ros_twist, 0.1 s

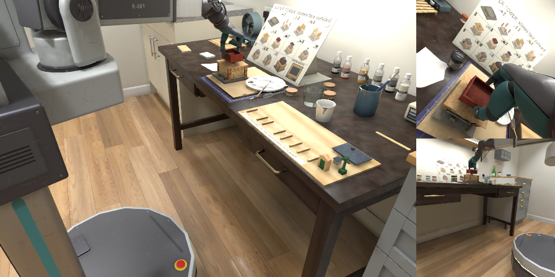R 743 147 884, 0 1 -100, 96 -27 0, 29, tips 15 11 122, 15 79 123, 7 32 70, -8 29 64, -17 31 57. Base. Camera -150 -777 1267, 53 65 -54, 77 -64 -2

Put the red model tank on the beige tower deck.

twist: {linear: {x: 0.010, y: 0.001, z: -0.020}, angular: {x: 0.00, y: 0.00, z: 0.00}}
gripper: {position: 0.015}
thumb: {thumb_x: 0.000, thumb_y: -0.014, thumb_z: 0.005}
index: {index_x: -0.001, index_y: 0.016, index_z: 0.005}
middle: {middle_x: 0.000, middle_y: 0.000, middle_z: 0.000}
ring: {ring_x: 0.000, ring_y: 0.000, ring_z: 0.000}
little: {little_x: 0.000, little_y: 0.000, little_z: 0.000}
cmd_vel: {linear: {x: 0.000, y: 0.000}, angular: {z: 0.00}}
